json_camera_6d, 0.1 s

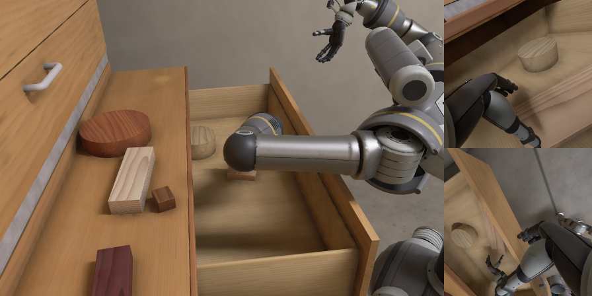R 341 -361 1340, -84 51 -20, 31 74 60, 81, tips 13 -11 103, 18 85 105, 3 90 105, -10 90 102, -24 88 86. L 69 29 1301, 5 65 76, 97 14 -19, 81, tips 13 10 103, 17 -87 105, 3 -90 105, -10 -90 102, -24 -88 86. Camera 796, -5 -85 -53
{"right": {"position": [0.341, -0.361, 1.340], "rotation": [-0.452, -0.440, 0.776, 0.307, 0.740, 0.599], "gripper": 0.081, "thumb": [0.013, -0.011, 0.103], "index": [0.018, 0.085, 0.105], "middle": [0.003, 0.090, 0.105], "ring": [-0.010, 0.090, 0.102], "little": [-0.024, 0.088, 0.086]}, "left": {"position": [0.069, 0.029, 1.301], "rotation": [0.230, -0.748, 0.623, 0.972, 0.141, -0.188], "gripper": 0.081, "thumb": [0.013, 0.010, 0.103], "index": [0.017, -0.087, 0.105], "middle": [0.003, -0.090, 0.105], "ring": [-0.010, -0.090, 0.102], "little": [-0.024, -0.088, 0.086]}}

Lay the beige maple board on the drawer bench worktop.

{"right": {"position": [0.341, -0.361, 1.340], "rotation": [-0.453, -0.440, 0.776, 0.307, 0.740, 0.599], "gripper": 0.081, "thumb": [0.013, -0.010, 0.104], "index": [0.018, 0.089, 0.104], "middle": [0.003, 0.090, 0.106], "ring": [-0.010, 0.090, 0.102], "little": [-0.024, 0.088, 0.086]}, "left": {"position": [0.075, 0.039, 1.314], "rotation": [0.235, -0.757, 0.610, 0.970, 0.143, -0.197], "gripper": 0.081, "thumb": [0.013, 0.010, 0.103], "index": [0.017, -0.089, 0.104], "middle": [0.003, -0.090, 0.105], "ring": [-0.010, -0.090, 0.102], "little": [-0.024, -0.088, 0.086]}}
